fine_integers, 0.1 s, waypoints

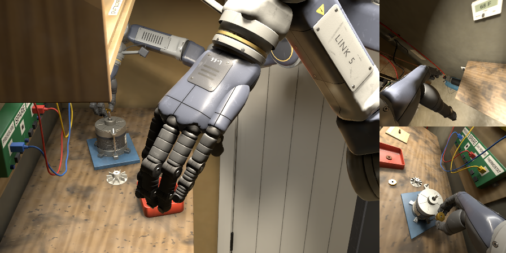R 433 -611 975, -1 0 -100, 86 50 -1, 19, tips 15 27 125, 24 62 126, 6 61 126, -9 40 66, -21 39 60. L 627 278 1352, 4 -8 -100, -93 -36 -1, 96, tips 15 12 123, 21 -106 124, 4 -106 125, -13 -107 122, -28 -104 102. Base. Camera 850 722 1678, -40 -78 -48, -89 46 0
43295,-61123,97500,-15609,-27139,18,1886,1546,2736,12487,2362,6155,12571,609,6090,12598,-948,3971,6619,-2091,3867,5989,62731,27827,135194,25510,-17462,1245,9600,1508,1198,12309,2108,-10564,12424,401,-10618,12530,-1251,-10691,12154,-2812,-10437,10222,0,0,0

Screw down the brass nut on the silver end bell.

43190,-61141,97410,-20941,-23249,62,285,1590,3847,12190,2307,5961,12414,609,5801,12394,-948,4021,6419,-2091,3867,5839,62662,27781,135264,25523,-17524,1210,9600,1508,1199,12309,2108,-10564,12424,400,-10618,12530,-1252,-10691,12154,-2812,-10437,10222,50,-32,6
